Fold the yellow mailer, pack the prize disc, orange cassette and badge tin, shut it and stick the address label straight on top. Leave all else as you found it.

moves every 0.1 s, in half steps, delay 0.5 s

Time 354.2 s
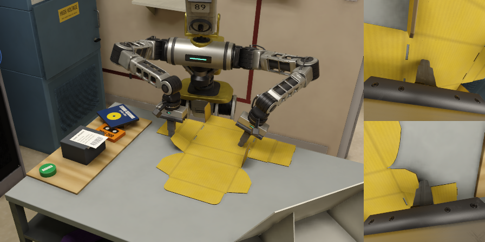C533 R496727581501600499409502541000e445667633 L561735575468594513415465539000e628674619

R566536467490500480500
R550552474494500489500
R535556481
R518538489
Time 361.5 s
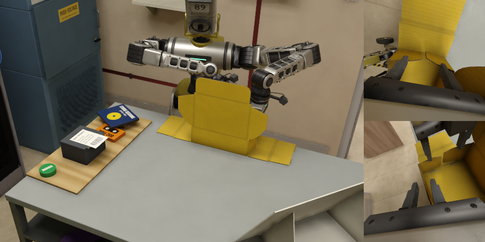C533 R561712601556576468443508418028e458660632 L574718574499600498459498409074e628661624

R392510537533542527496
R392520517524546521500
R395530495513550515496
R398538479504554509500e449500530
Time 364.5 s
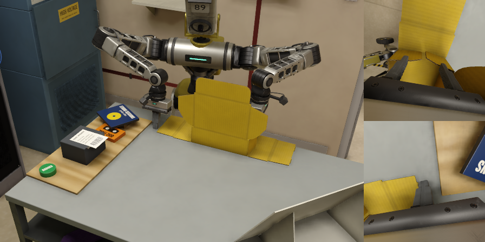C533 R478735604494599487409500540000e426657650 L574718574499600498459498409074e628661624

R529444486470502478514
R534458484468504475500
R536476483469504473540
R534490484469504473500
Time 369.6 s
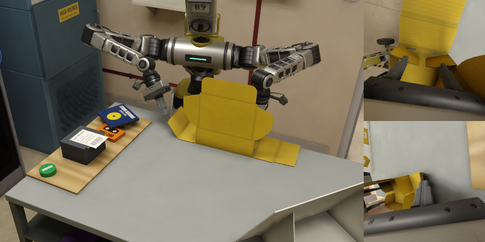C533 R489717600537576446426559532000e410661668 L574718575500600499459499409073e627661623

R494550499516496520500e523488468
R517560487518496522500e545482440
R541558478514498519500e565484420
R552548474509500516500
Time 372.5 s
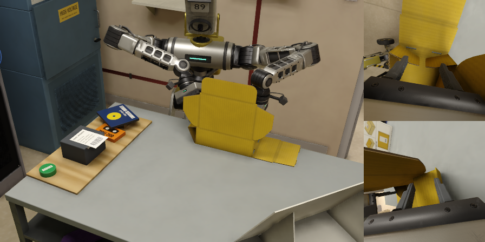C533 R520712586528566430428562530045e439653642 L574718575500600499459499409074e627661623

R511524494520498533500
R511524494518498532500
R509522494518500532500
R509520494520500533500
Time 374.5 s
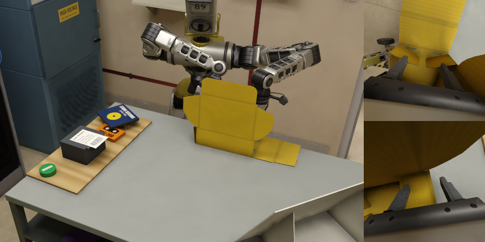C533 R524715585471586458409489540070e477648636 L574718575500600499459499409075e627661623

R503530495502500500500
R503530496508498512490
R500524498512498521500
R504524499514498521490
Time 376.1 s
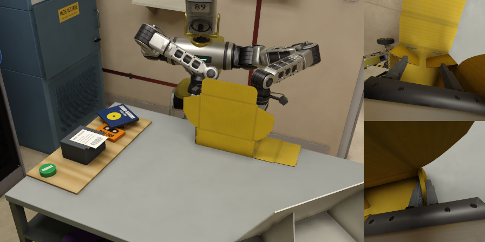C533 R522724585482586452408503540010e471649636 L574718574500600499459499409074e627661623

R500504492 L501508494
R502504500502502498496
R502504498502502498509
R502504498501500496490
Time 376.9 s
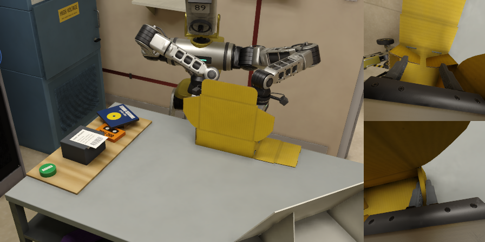C533 R522724584481585450408502539008e471649636 L575718573500600499459499409074e627661623

R502540500
hold
hold
R502548500
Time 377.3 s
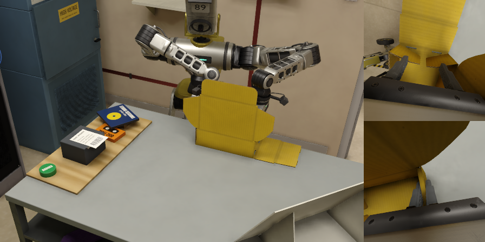C533 R522724584481585451408502539008e471649635 L575718574500600498459499409074e627661623

R502552500
R502554500
R501504496500500500500 L501504494
hold
hold
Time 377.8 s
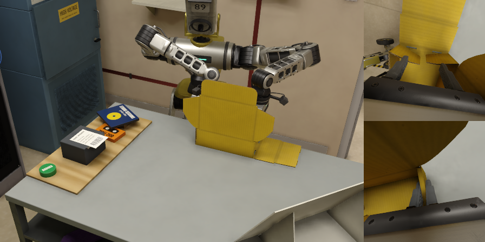C533 R522724584481585451408502539008e471649635 L575718574500600498459499409074e627661623

hold
R500504498
L500504500498500500500
L500500500489498506500
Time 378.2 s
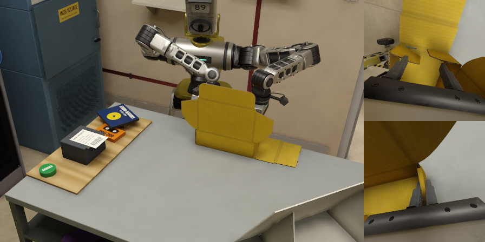C533 R522724584480585451408501539008e471649635 L575718573500600499459500409074e627661623

L502496500477496512500
L513496497480496510500
L522502492
L520512492509500498500
L511520494520500492500
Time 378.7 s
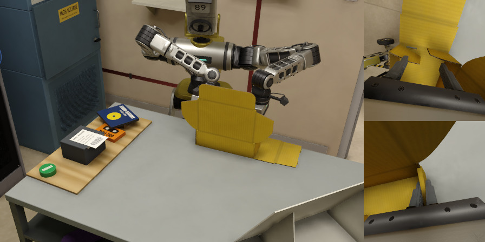C533 R522724584480585451408501539008e471649635 L575718573501600499459499409074e627661623

L505526497518500491500
R498504498500502498510 L502530498511500494500
R500504498500500498505 L502530500
R500504498
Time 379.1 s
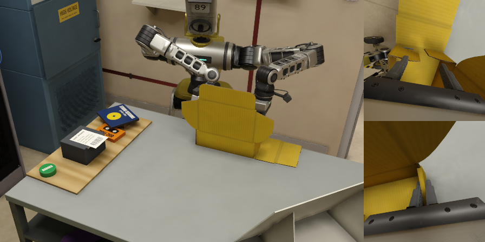C533 R523724584481585451408501538008e471649635 L577716573495599487461486409074e633664628

R501516496504502501500
R501532496508502500500
R501536496
R501528496502500498497
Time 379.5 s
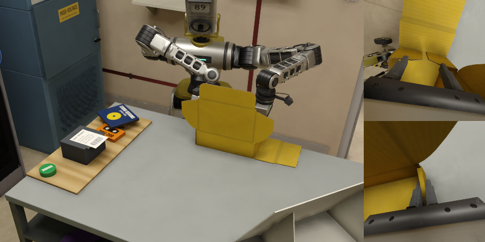C533 R522724584480585451408501539018e471650635 L578718572499600497461497408073e629663624

R501518496
R498520498502500500497
hold
hold
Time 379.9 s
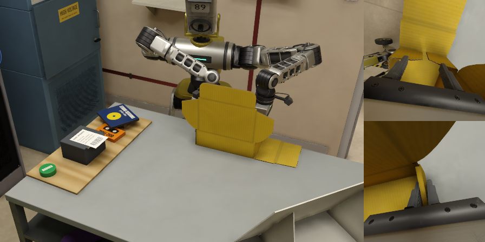C533 R522728584481586453408501539013e472652634 L578718572499600497461497408073e629663624

hold
R498532498
R498544498
R498550498502502502504 L502530498506500499500
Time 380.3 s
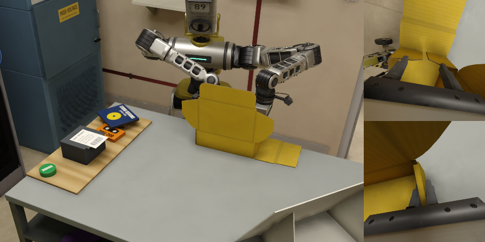C533 R522730584482587453408501539009e471653633 L578718572500600497461497408073e629663624

R498554498
R497544495498500502497
hold
hold
R496538491492500509500
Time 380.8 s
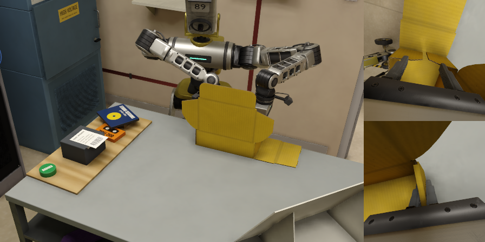C533 R522730584482587454408501539012e471653633 L578718572500600497461497408073e629663624

hold
hold
R496544491
R496548491
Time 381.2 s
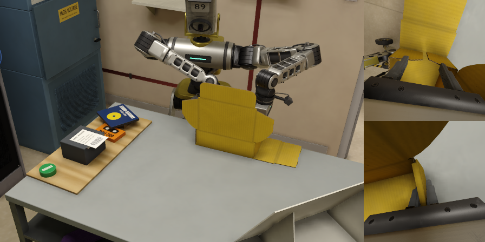C533 R523732584484589458408502539010e470655632 L578718572500600498461498408073e629663624

hold
R496544489488500508506
R496520489488500508500
R496494489 L503526496
R497490487 L503516496
R500496490489500506492 L502502498
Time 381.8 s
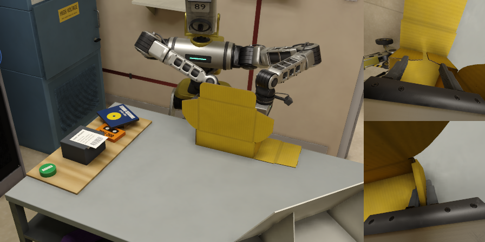C533 R523732585484590459408501540010e471656632 L578718572500600498461498408073e629663624

R501500496 L502484498
R495502495495498503500 L502468498500504498482
R474498478495492503500 L511472494497522495500
R450496457496486501497 L523490488495542493470e505494507
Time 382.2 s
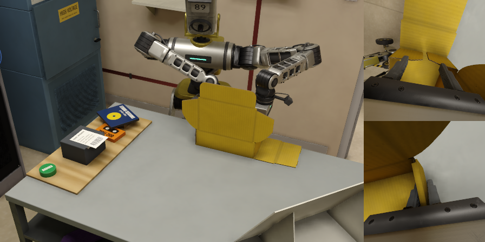C533 R523732584483589459408501539016e471655632 L578718572500600498461498408073e629663624

R436498446498484502500 L523506486495552493500e507500506
R432498443500482502500 L515516485493554493481
R432500443498480502500 L510522482493552493500
R432502443498480500500 L504524478493552494488
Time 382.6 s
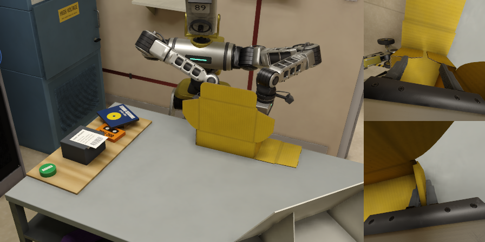C533 R523731583482588456408501539009e471654633 L579714572500600499460500408067e628661624

R434500444500482500500 L499526477495552497500
R434502446500482500500 L497532473495552497495
R437508448498482502500 L496540458496550497500
R446512454498484502500 L497546444498550500500
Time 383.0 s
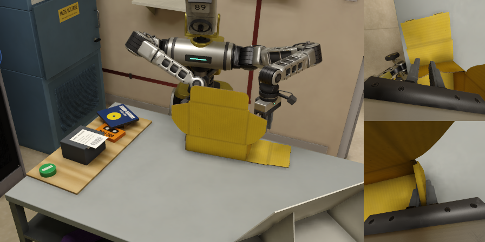C533 R508730571487587452403500526009e456656634 L583715569505600493427499432018e629662625

R467512471 L518546432498556500500
L536540432498556500500e486520481
R498508498496500501500 L529524457500536500500
R500508498
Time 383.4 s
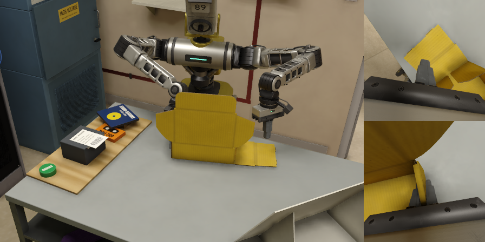C533 R494730559495587451401501511009e446662634 L583721563504599487406499465000e629666622

L500500498
hold
L498506498
L493524496500500500500
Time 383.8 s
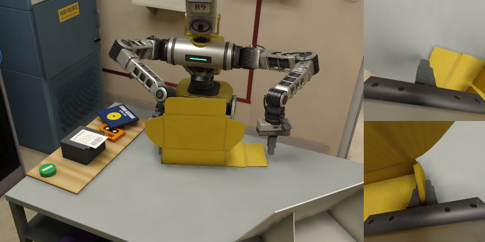C533 R488730554498588452400500506009e444664634 L587729551500599486400500500000e626669619

L487542493
L485532495
L486510499
L484506501
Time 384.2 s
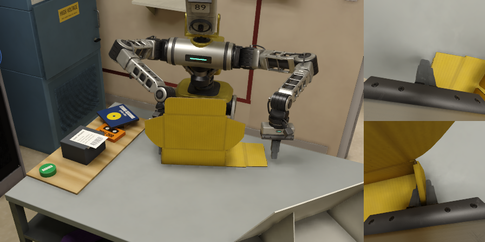C533 R488730554498588452400501506009e444664634 L588730549499599486400500505000e625670618

L482502500499502504500
L480486500501502515500
L482466500501500525500
L475448501501500533500
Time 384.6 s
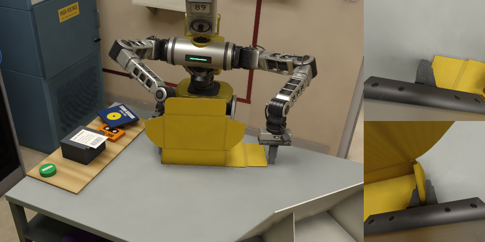C533 R488730554498588452400500506009e444664634 L586735548500599486400500505000e623671616

L465444503503500537500
L450454504504502540500
L440472504506502540500
L438506504508504538500
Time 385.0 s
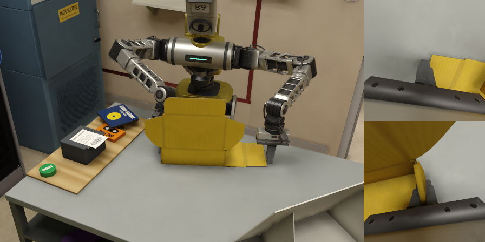C533 R487731554497588452400500506009e444664634 L584734548496599486400497506000e624672616

L449530502506504538500
L456534503506502538500
L454522505505502536500
L445508507504504529500
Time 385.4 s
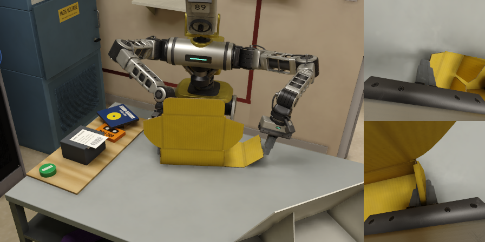C533 R487731554497588452400500506009e444664634 L577723548468594488405469505000e627673618

L444488503503502525500
L446468503498498520500e498496500
Re506494499 L444468503492492517500e505490505
L444476503486486509500
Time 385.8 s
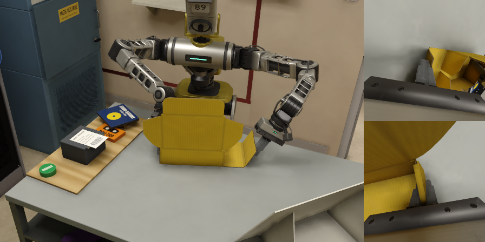C533 R486731554497588452400500506009e444664635 L569725548447584492415447504000e628678618

L446486503483482505500
L458494506481480502500
L474500505480480500512
L483504505480480498500
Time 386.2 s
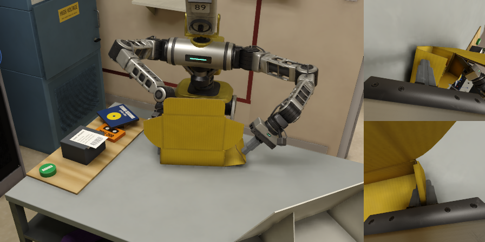C533 R487731554497588452400500506009e444664634 L558723549432573494427432504000e627681617

L483508505481482492539
L476510505486488489500
L474520507493492486500
L476522505498496491500
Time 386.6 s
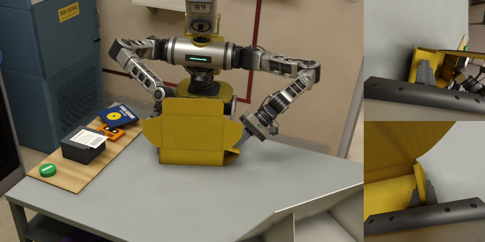C533 R486731554497588452400500506009e444663635 L549717549431567472429429504000e632677622

hold
hold
hold
L493522503505502487494
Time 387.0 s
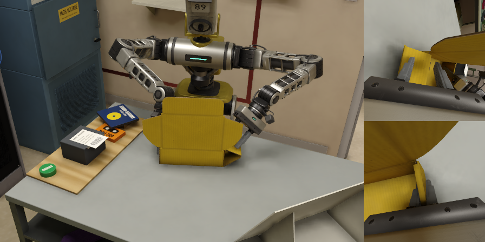C533 R486731554497588452400500506009e444664635 L547714550440565453424435505046e632672623

L502520502504502472480
L506520501503502466500
L508520502503502466494
L506520501501500465500e463468482
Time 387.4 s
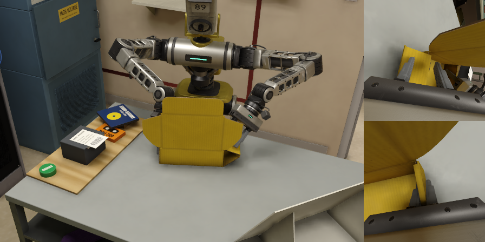C533 R486731554497588452400500506009e444663635 L546714550444567451422438505046e631671623

L500516500499500465500
L498514500501500467500
L498512500502500472500
L502512498502500482500
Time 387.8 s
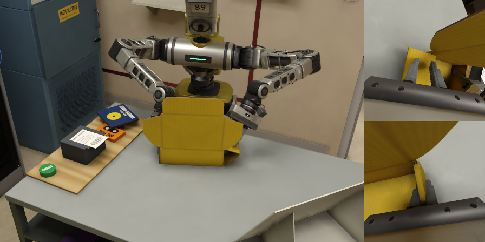C533 R486731554497588452400500506009e444663635 L547716550456576451412453506026e628667621

L504514499502500492511
L508516500
L508516500502500498515
L512516500
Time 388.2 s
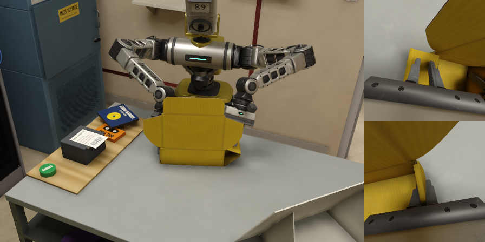C533 R486731554497588452400500506009e444663634 L548717550478584450402479506020e618659617

L510516500502500498514
L513516498502500498500
L511516498502502502515
L509518498503500515500
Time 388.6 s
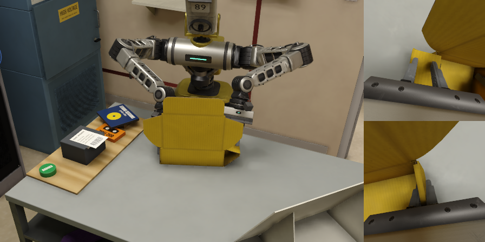C533 R486731554497588452400500506009e444663634 L549717550483585450402484506044e618659617

L502520500504500529500
L500520500503500535500
L498520500503500535500
L496518499505500536500
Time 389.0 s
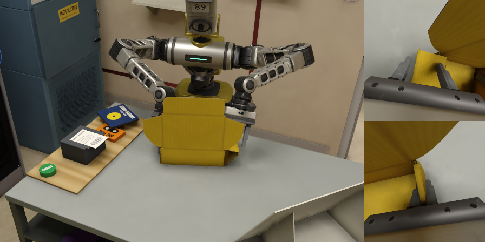C533 R487731554497588452400500506009e444663634 L550717550482585450402482506059e619660618

L496516499503500533500
L498512500502500519500
hold
hold
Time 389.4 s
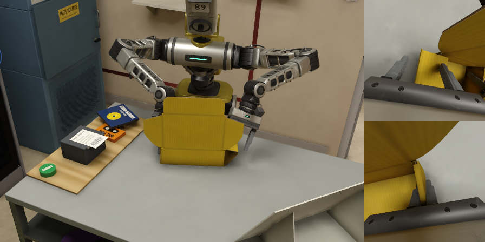C533 R487731554497588452400500506009e444663634 L551719550465580451407463506074e627666621

L488494500502500502494e493488496
L476482499501500506482
L469478500
L465478499500500502500
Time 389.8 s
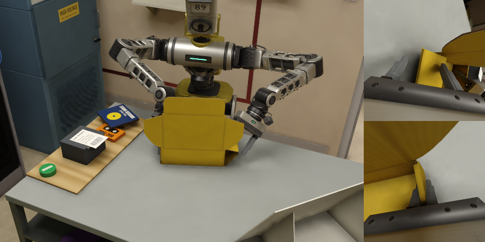C533 R487731554497588452400500506009e444663634 L551721550447570453419442505074e633673624

L463486501499500496500
L463498501499500485500
L471516500499500477500
L480532500500500471500
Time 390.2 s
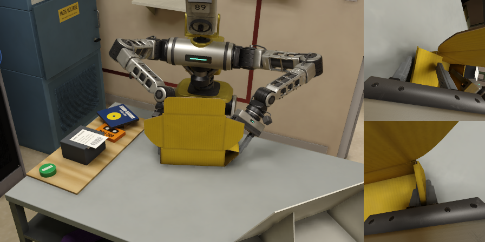C533 R487731554497588452400500506009e445663634 L548719550445569453420440505056e632672623

L490538500501500467500
L498534500499500467493
L500526498499500467500
L500516498499500467492
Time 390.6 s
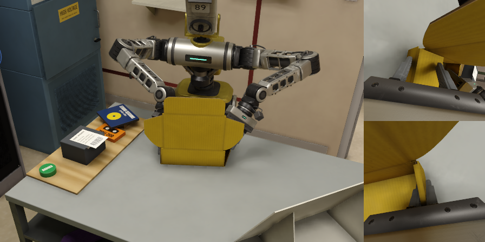C533 R487731554497588452400500506009e445663634 L540716550449572452417445505056e624666618

L502512498499500465500e449472488
L502510500499500465490e447472489
L504510499499500467500e449478490
L502508500498500469490
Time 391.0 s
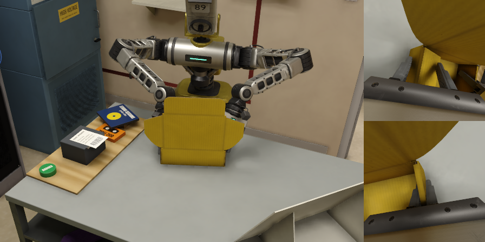C533 R487731554497588452400500506009e445663634 L538722550466581452407464505050e617663614

L508508500500500480490
L506506501501502494490
L510508500501500504500
L510514500502500509497e529522500
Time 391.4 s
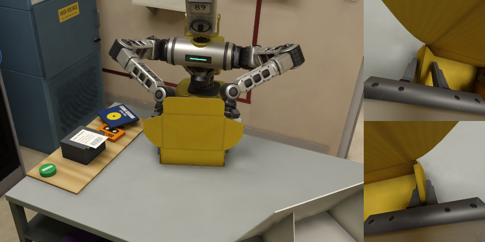C533 R487731554497588452400500506009e444663635 L539725550488586450401489505033e606658612

L508530500e526534493
L508544500502500500495
L504542499502500500497
L502538500
